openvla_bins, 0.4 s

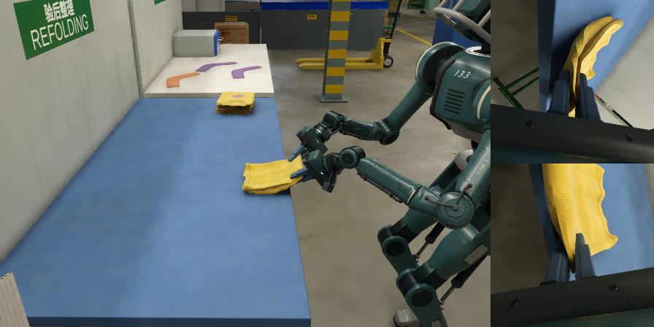R 167 -9 1459, -71 69 -13, -62 -71 -34, 8. L 163 46 1341, -71 31 63, -61 -72 -33, 9. Base. Camera 1477, -1 -90 -43

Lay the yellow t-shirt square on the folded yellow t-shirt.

121 105 117 128 138 108 0 121 105 116 128 138 108 18 128 128 128
